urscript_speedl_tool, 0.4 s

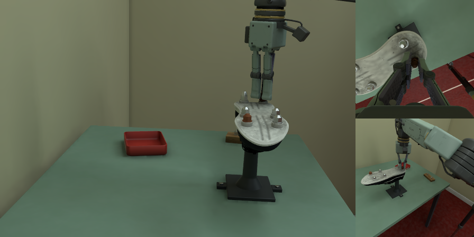R 193 180 963, 0 100 0, 55 0 84, 13. Base. Camera 399, 1 25 97, 100 -3 0

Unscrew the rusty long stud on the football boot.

speedl(in_tool([0.000, 0.000, 0.000, 0.00, 0.00, -0.01]), a=5)
rq_move(196)
set_base([0.000, 0.000, 0.000])
